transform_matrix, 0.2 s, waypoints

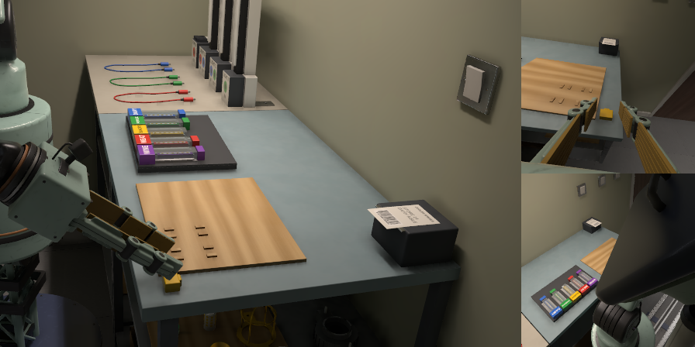R -492 -496 927, 26 -75 -61, -95 -33 0, 56. Base. Camera -1277 -625 1438, 91 -2 -41, 2 -100 9
matrix: 0.197 -0.945 0.259 -0.492 -0.579 -0.326 -0.747 -0.496 0.791 -0.003 -0.612 0.927; gripper: 0.056
base: 0.000 0.000 0.000

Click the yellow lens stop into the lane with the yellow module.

matrix: 0.196 -0.947 0.254 -0.491 -0.588 -0.321 -0.743 -0.496 0.785 -0.004 -0.620 0.918
